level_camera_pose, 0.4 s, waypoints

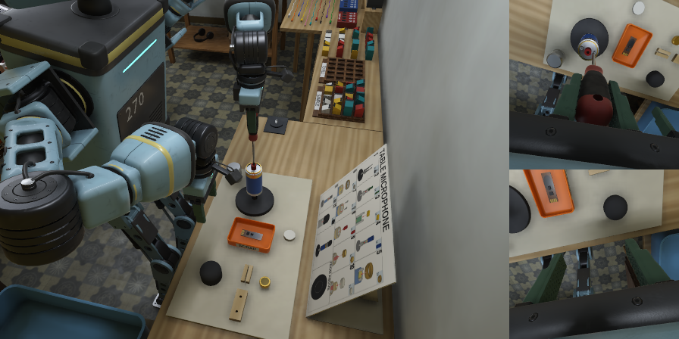R -126 638 515, 0 100 -1, -22 -1 -98, 74. L -12 545 711, 1 100 -1, -13 -1 -99, 31. Base. Camera 889, -1 71 70, 100 2 0
R468659379500600499478499402074 L497636428501600499487499401031 B500500500

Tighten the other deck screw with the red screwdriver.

L496638427500600499567499425000
